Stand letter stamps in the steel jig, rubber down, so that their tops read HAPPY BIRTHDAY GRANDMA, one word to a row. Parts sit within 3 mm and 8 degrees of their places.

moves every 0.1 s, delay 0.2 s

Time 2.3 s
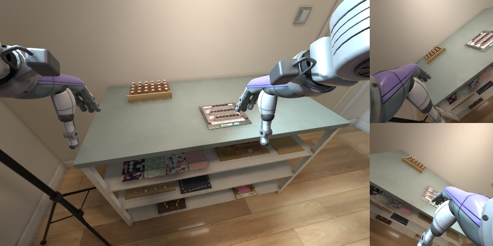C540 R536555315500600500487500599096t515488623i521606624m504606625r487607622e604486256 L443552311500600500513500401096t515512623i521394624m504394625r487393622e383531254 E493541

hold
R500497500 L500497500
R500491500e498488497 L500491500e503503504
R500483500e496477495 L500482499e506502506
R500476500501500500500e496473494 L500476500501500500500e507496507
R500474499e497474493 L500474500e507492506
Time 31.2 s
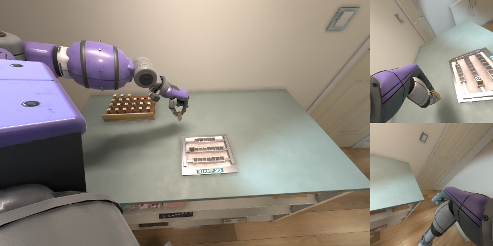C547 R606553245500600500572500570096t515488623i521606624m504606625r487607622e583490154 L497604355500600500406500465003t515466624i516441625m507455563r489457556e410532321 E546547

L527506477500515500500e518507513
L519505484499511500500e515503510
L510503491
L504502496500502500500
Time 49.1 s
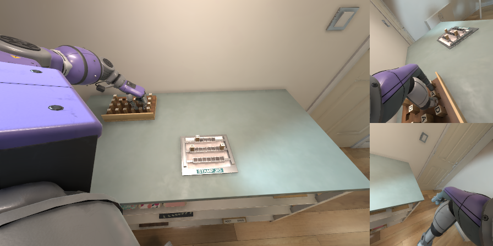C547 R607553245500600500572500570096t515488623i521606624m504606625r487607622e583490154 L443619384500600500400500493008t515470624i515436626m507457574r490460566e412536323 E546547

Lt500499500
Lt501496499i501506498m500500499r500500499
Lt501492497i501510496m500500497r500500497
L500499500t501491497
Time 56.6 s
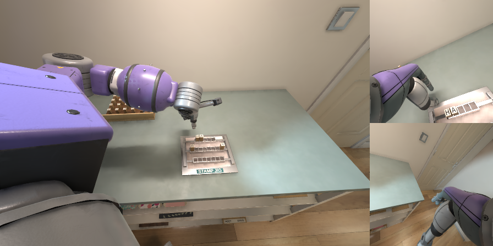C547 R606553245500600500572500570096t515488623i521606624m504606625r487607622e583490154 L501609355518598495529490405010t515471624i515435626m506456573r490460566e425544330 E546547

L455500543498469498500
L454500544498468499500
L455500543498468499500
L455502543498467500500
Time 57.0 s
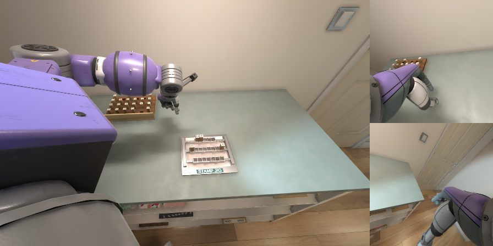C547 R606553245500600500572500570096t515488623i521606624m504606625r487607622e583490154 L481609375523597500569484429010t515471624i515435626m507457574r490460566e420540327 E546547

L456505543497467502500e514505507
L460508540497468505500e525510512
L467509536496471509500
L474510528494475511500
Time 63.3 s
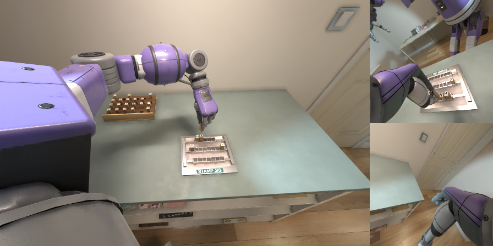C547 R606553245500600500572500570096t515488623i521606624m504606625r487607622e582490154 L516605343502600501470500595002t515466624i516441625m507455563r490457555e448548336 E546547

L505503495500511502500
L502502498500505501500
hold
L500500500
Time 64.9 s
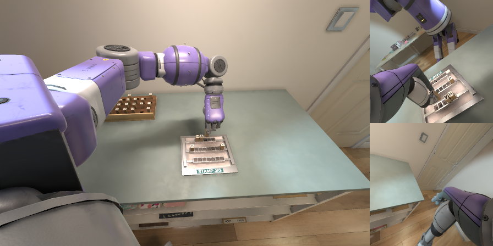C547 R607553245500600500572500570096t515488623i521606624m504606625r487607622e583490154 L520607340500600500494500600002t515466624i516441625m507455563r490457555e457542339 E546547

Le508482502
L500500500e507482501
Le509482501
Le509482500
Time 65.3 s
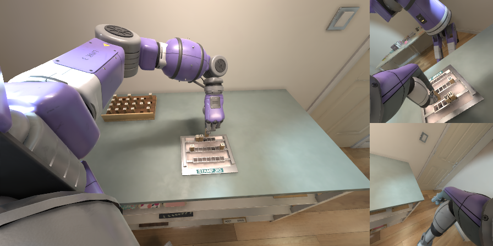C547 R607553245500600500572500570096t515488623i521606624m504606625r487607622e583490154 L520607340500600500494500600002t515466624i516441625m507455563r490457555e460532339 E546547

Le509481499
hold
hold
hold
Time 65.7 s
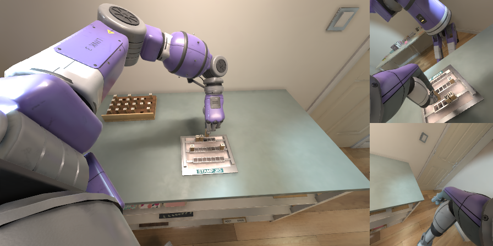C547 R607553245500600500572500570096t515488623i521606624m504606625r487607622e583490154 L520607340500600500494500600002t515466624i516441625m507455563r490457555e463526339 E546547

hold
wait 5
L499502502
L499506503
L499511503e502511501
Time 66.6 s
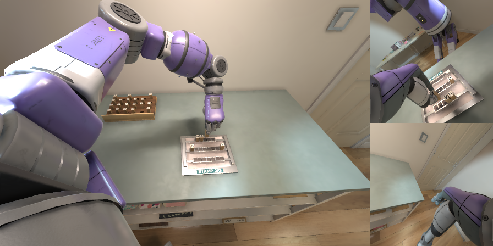C547 R607553245500600500572500570096t515488623i521606624m504606625r487607622e583490154 L519608341500600500494500600002t515466624i516441625m507455563r490457555e463526339 E546547

L499514502e501515501
L499515501e499515500
L500514500e501512500
L500513500
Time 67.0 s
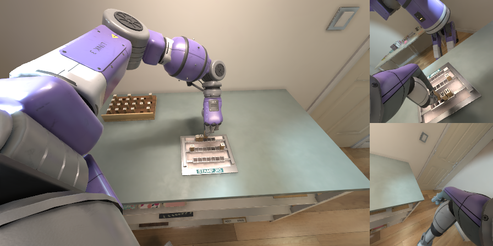C547 R607553245500600500572500570096t515488623i521606624m504606625r487607622e583490154 L519613341500600500494500600002t515466624i516441625m507455563r490457555e463531339 E546547

L500510500
L500508500
L500508500
L500507500
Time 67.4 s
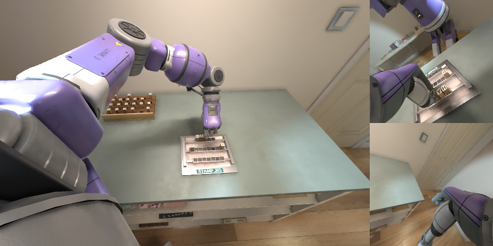C547 R606553245500600500572500570096t515488623i521606624m504606625r487607622e582490154 L519617341500600500494500600002t515466624i516441625m507455563r490457555e464534339 E546547

L500505500
hold
L500501500
hold
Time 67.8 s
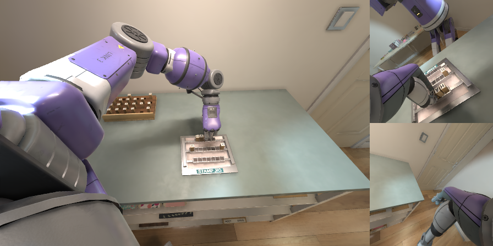C547 R606553245500600500572500570096t515488623i521606624m504606625r487607622e583490154 L519619341500600500494500600003t515466624i516441625m507455563r490457555e465535339 E546547

hold
Lt501495499i501504499
Lt500501500i500501500
Li500499500
Lt500502500i500498500
Lt500502500i500498500
Lt500503500i499497500
Li499497500m500500502r500501502
Li499497500r500501505
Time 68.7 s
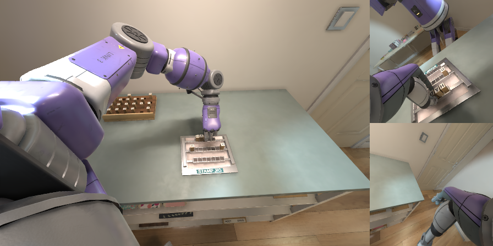C547 R606553245500600500572500570096t515488623i521606624m504606625r487607622e582490154 L519620341500600500494500600007t515469624i516439626m507455563r490457555e465536339 E546547

Li500498500m500501507r500503506
Lm500501504r500502506
L500493500m499501507r500501505
L500482500m499500505r500500504
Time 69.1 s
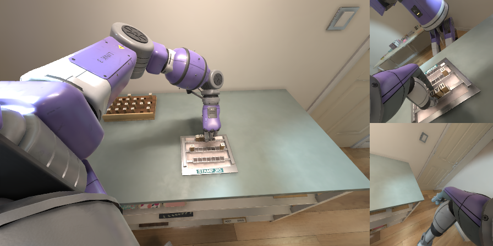C547 R606553245500600500572500570096t515488623i521606624m504606625r487607622e582490154 L519620341500600500494500600009t515470624i515435626m507456568r490460561e465536339 E546547

L496477502500496500500m499500505r500500503
L488480505500490500500m500500502
L478485510499482500500m500500501
L469490515499474500500m500500501
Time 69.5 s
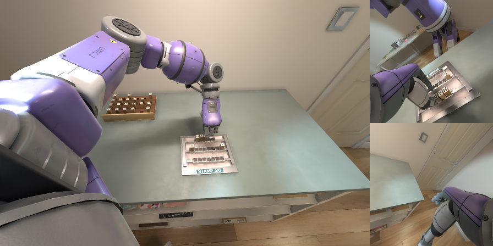C547 R606553245500600500572500570096t515488623i521606624m504606625r487607622e582490154 L518612342500600500490500599009t515471624i515435626m506457573r490460566e461533339 E546547

L461495519500467500500
L457497521500463500500
L454499522500461500500
L454500522500461500500
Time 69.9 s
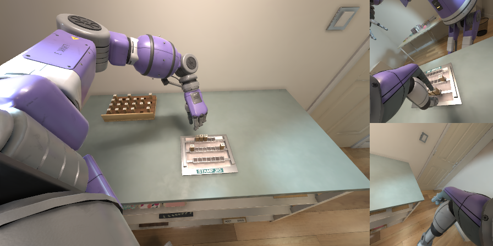C547 R606553245500600500572500570096t515488623i521606624m504606625r487607622e583490154 L501608350500600500443500582009t515471624i515435626m506457574r490460566e435531335 E546547

L454500522500461500500
L454500522500461500500
L453501522500460500500
L453500522500460500500
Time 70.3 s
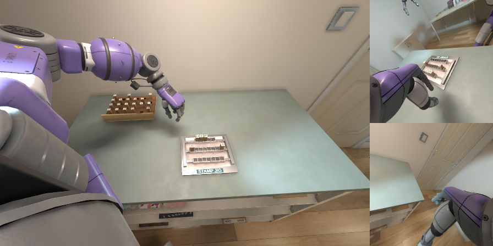C547 R606553245500600500572500570096t515488623i521606624m504606625r487607622e583490154 L481608360500600500407500536009t515471624i515435626m506457574r490460566e412533323 E546547

L453500522500460500500
L455500522500461500500e476504470
L454500522500460500500
L454500522500460500500
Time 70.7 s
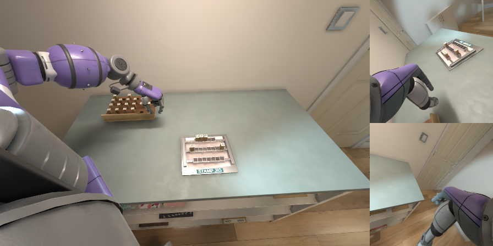C547 R606553245500600500572500570096t515488623i521606624m504606625r487607622e582490154 L460608369500600500403500477009t515471624i515435626m506457574r490460566e399534309 E546547

L453500523500460501500
L453500523500459501500e492489488
L454502522501460500500e495489492
L455505522501461500500e499492499
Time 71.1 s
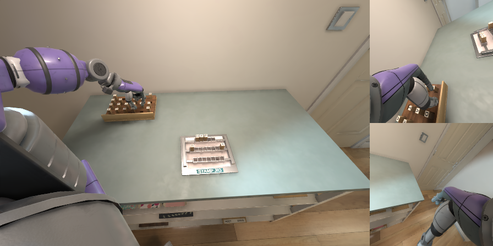C547 R606553245500600500572500570096t515488623i521606624m504606625r487607622e582490154 L440608379500600499434499425009t515471624i515435626m506457574r490460566e393531301 E546547

L456508522500462501500e502495503
L460511520500465501500
L467511517500471501500
L477509512500479500500
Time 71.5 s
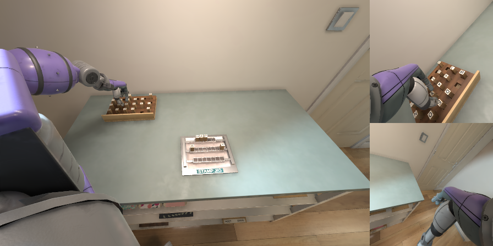C547 R606553245500600500572500570096t515488623i521606624m504606625r487607622e583490154 L421612388500600500484500401009t515471624i515435626m506457574r490460566e394529302 E546547

L485507508500487501500
L493504504500493501500
L497502502
hold
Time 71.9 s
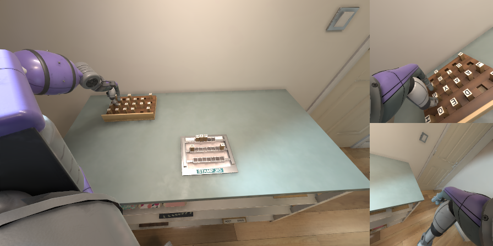C547 R606553245500600500572500570096t515488623i521606624m504606625r487607622e583490154 L413614392500600500506500400009t515471624i515435626m506457574r490460566e395530305 E546547

hold
hold
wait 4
L501506500
L501511500
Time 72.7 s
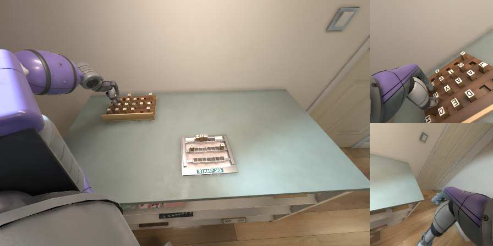C547 R607553245500600500572500570096t515488623i521606624m504606625r487607622e583490154 L413615392500600500507500400009t515471624i515435626m506457574r490460566e395530305 E546547

L500512500
L500510500t500497500i500504500
Lt500495500i500506500
Lt500495500i500506500
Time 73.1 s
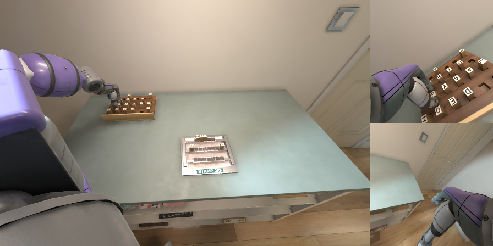C547 R606553245500600500572500570096t515488623i521606624m504606625r487607622e583490154 L413619392500600500507500400009t515470624i515436626m506457574r490460566e397531307 E546547

L500500500t500498499i500503499
Lt500494498i501507498m500500498r500500499
Lt501491497i502509497m500500497r500500497
L500499500
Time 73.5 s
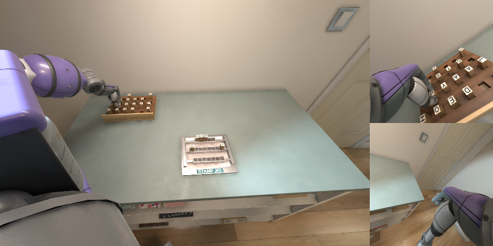C547 R607553245500600500572500570096t515488623i521606624m504606625r487607622e583490154 L413620392500600500507500400003t515467624i516441625m506457574r490460566e397531307 E546547

L500492500m500500497r500500497
L500484500m500500497r500500497
L500475500m500500497
L501470499m500500497r500500497e491499487
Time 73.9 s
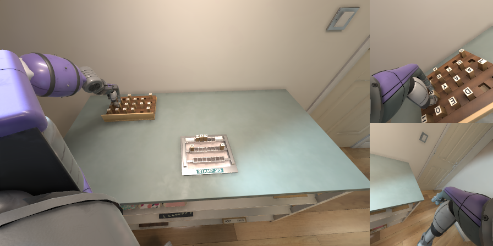C547 R606553245500600500572500570096t515488623i521606624m504606625r487607622e583490154 L413617392500600500507500400002t515466624i516441625m506456571r490460563e397530307 E546547

L509474495e492498487
L519482492m500500497r500499497e495499492
L530489487
L540492483m500500497r500499498
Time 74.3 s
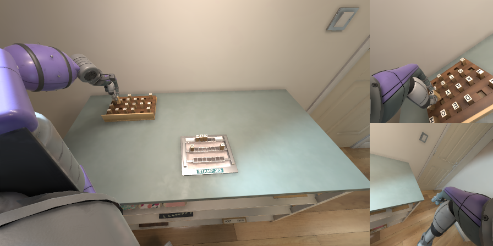C547 R606553245500600500572500570096t515488623i521606624m504606625r487607622e583490154 L417606390500600500507500400002t515466624i516441625m506456567r490460559e393529301 E546547

L546497479
L551499478m500499498r500499499
L553500477
L554500476e510506516
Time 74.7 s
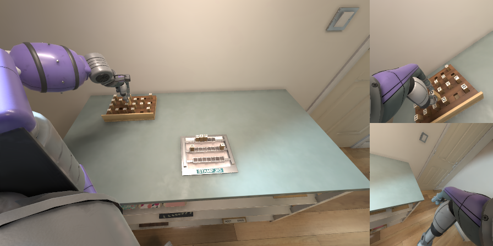C547 R607553245500600500572500570096t515488623i521606624m504606625r487607622e583490154 L437603381500600500507500400002t515466624i516441625m506456564r490459557e394529302 E546547

L553500476t502492498m500499499r500499499e514507519
L555500476
L552501476
L554500476
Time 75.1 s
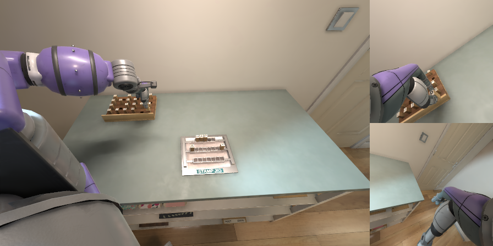C547 R606553245500600500572500570096t515488623i521606624m504606625r487607622e583490154 L460603371500600500507500400003t516466624i516441625m506455563r490457556e399531310 E546547

L553501477
L553500477
L554500476
L554500476e549503530
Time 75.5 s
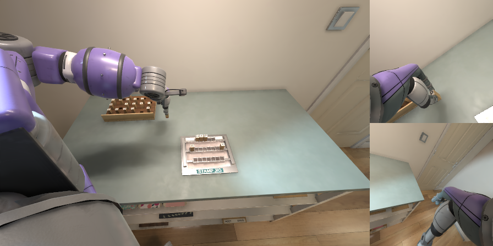C547 R606553245500600500572500570096t515488623i521606624m504606625r487607622e582490154 L484603361500600500507500400003t516466624i516441625m506454563r490457556e414533324 E546547

L552502477500501500500
L553503477500501500500
L550507477
L543507481
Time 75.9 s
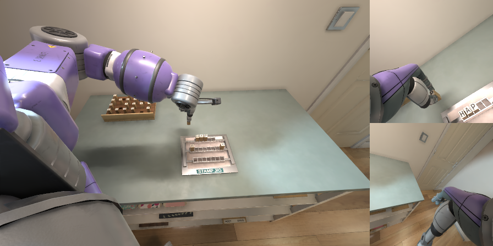C547 R606553245500600500572500570096t515488623i521606624m504606625r487607622e582490154 L507604350500600500506500400003t516466624i516441625m506454563r490457556e436535335 E546547

L531506486
L521504490e525502503
L512503494
L506502498
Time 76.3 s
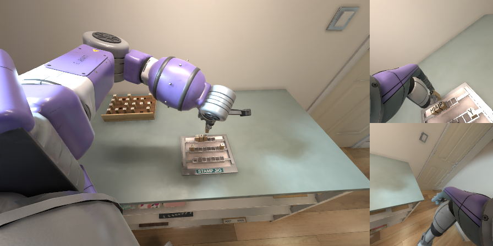C547 R606553245500600500572500570096t515488623i521606624m504606625r487607622e582490154 L522606344500600500506500400003t516466624i516441625m506454563r490457556e453538339 E546547

hold
L500500500
hold
hold
hold
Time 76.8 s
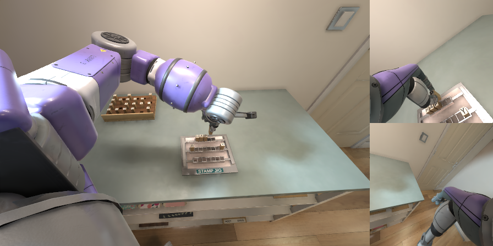C547 R606553245500600500572500570096t515488623i521606624m504606625r487607622e582490154 L523607343500600500506500400003t516466624i516441625m506454563r490457556e455538339 E546547

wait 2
L500502499
L499505497
L499510497
L500514498
L500516499
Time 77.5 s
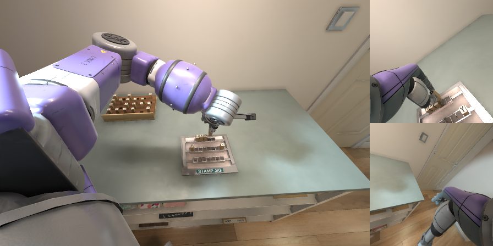C547 R606553245500600500572500570096t515488623i521606624m504606625r487607622e582490154 L523609342500600500506500400003t516466624i516441625m506454563r490457556e455540339 E546547

L500515500
L500512500
L500510500
L499509500
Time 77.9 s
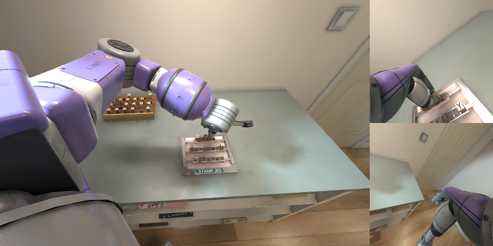C547 R606553245500600500572500570096t515488623i521606624m504606625r487607622e582490154 L523615342500600500506500400003t516466624i516441625m506454563r490457556e456542338 E546547

L500508500
L500507500
L500505500
L500502500
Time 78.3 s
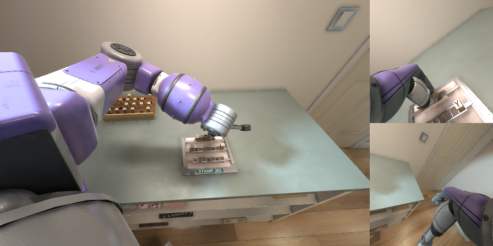C547 R606553245500600500572500570096t515488623i521606624m504606625r487607622e582490154 L523619342500600500506500400003t516466624i516441625m506454563r490457556e457544338 E546547

hold
hold
Lt501496499i500504499
Lt500501500i500501500
Li500499500
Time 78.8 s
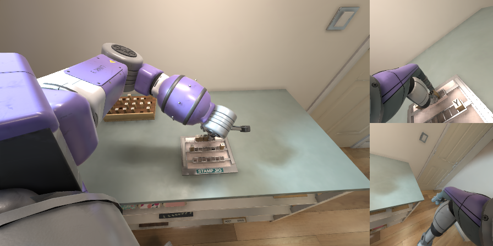C547 R606553245500600500572500570096t515488623i521606624m504606625r487607622e582490154 L523619342500600500506500400003t516466624i517441625m506454563r490457556e457545338 E546547

Lt500502500i500498500
Lt500502500i500497500
Lt500503500i500497500
Lt500502500i500497500m500500502r500501502
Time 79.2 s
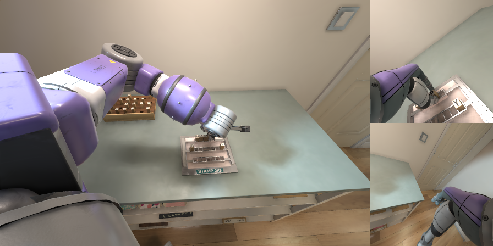C547 R606553245500600500572500570096t515488623i521606624m504606625r487607622e582490154 L523620342500600500506500400006t516468624i516440626m506454563r490457556e457545338 E546547

Li499498500m500502506r500501505
Lt499501500i499498500m500501504r500501505
Lm500501507r500501505
L500494500m500499504r500501505
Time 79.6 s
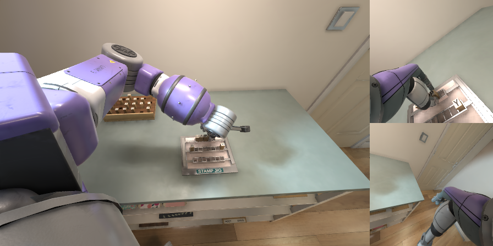C547 R606553245500600500572500570096t515488623i521606624m504606625r487607622e582490154 L523620342500600500506500400009t516470624i516436626m506456566r490458559e457545338 E546547

L500482500r500501505e497488502
L495477503m500500502
L486479507499501498500m500500502
L475486512
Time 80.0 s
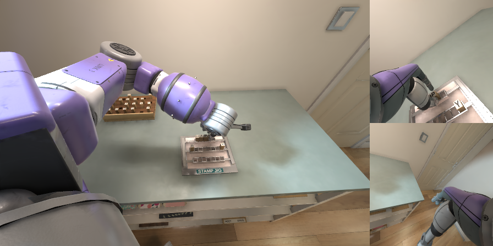C547 R606553245500600500572500570096t515488623i521606624m504606625r487607622e582490154 L523615342500600500506500400010t515471624i516435626m506455571r490459565e455541338 E546547

L464490518m500500502
L455494523500500501500
L448497526501499502500m500501501
L445499527
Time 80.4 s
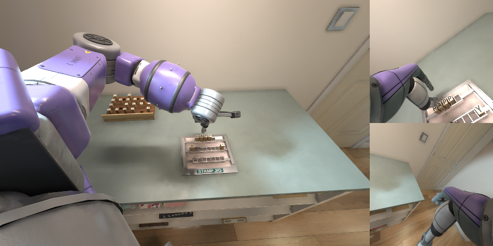C547 R606553245500600500572500570096t515488623i521606624m504606625r487607622e583490154 L511609348502600499505499400010t515471624i516435626m506456573r490460566e437538335 E546547

L446500527
L446500528
L445500529
L445500527
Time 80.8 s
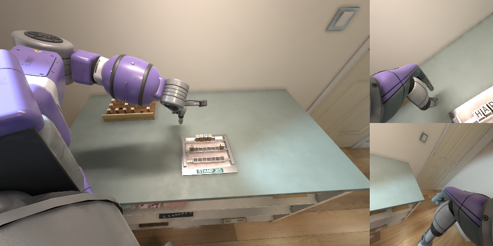C547 R607553245500600500572500570096t515488623i521606624m504606625r487607622e583490154 L487609360500600500506500400010t515471624i516435626m507457574r490460566e415534325 E546547

L445500527e470493473
L446500527500499500500e475496475
L447500527e480497478
L445501528e484498481
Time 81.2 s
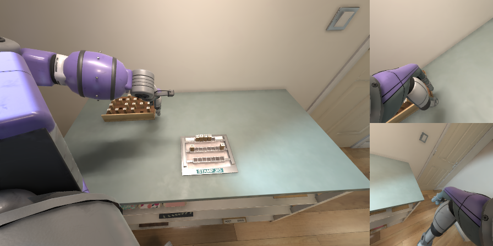C547 R606552245500600500572500570096t515488623i521606624m504606625r487607622e582490153 L463608372500600499506499400010t515471624i516435626m507457574r490460566e401530313 E546547

L446505527
L448509526
L452511524
L462510519
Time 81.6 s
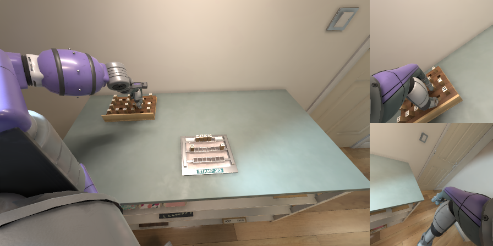C547 R607553245500600500572500570096t515488623i521606624m504606625r487607622e583490154 L439610384500600499507499400010t515471624i516435626m507457574r490460566e397530307 E546547

L472509514
L483506509
L491503505
L496501502
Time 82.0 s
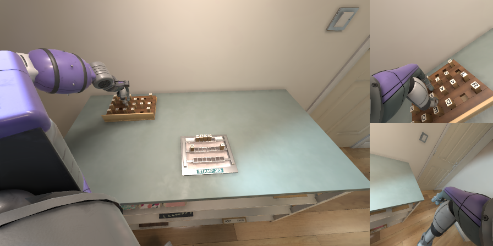C547 R607553245500600500572500570096t515488623i521606624m504606625r487607622e583490154 L424615391500600499507499400010t515471624i515435626m507457574r490460566e398530308 E546547

hold
hold
hold
hold
hold
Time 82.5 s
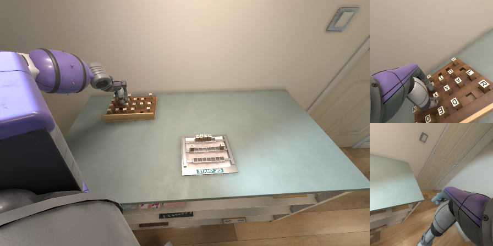C547 R607553245500600500572500570096t515488623i521606624m504606625r487607622e583490154 L423615392500600500507500400010t515471624i515435626m507457574r490460566e398530308 E546547

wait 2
L501506501
L501512501
L500512501
L500509500t500498500i500503500
L500505500t500496500i500506500
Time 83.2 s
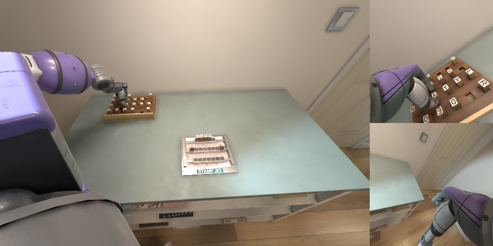C547 R607553245500600500572500570096t515488623i521606624m504606625r487607622e583490154 L423617393500600500507499400010t515471624i515435626m507457574r490460566e399530309 E546547

Lt500496500
Lt500496500i500504500
Lt500498500
Lt500497499i501506498r500500499
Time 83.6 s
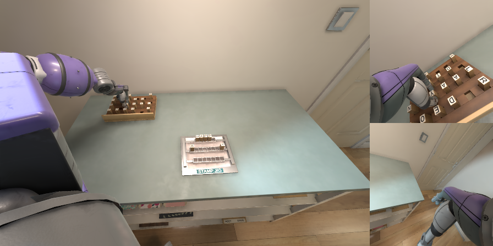C547 R607553245500600500572500570096t515488623i521606624m504606625r487607622e583490154 L423620393500600500507499400004t515468624i516440626m507457574r490460566e400531311 E546547

Lt501493498i502510497m500500497r500500497
hold
L500499500t500491498m500500497r500500497
L500493500m500500497r500500497
